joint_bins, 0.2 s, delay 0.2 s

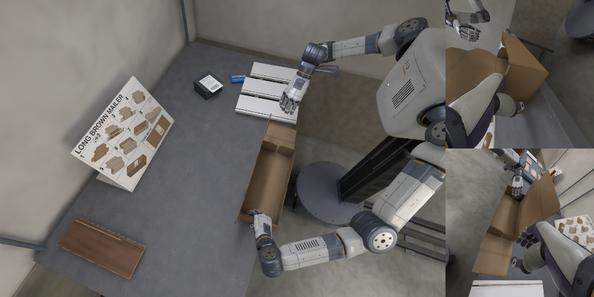R joints 45 28 -45 120 60 -86 3, 445 -25 215, -1 0 -100, 42 91 -1, 34, tips 15 22 124, 21 71 125, 4 71 125, -13 72 122, -28 74 109. L joints 31 44 -13 48 97 -89 -140, 557 435 27, 48 -24 -84, 27 95 -12, 7, tips 13 -41 124, 21 -63 124, 4 -63 125, -12 -63 122, -28 -63 109. Torso joints 749. Base. Camera 641 661 982, 8 -50 -86, -99 -15 0

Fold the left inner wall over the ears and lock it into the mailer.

128 128 128 128 128 128 128 90 128 128 128 128 128 128 128 128 128 128 128 128 128 128 128 124 131 130 131 129 128 129 0 127 129 129 128 128 128 128 128 128 128 128 128 128 128 128 128 128 128 125
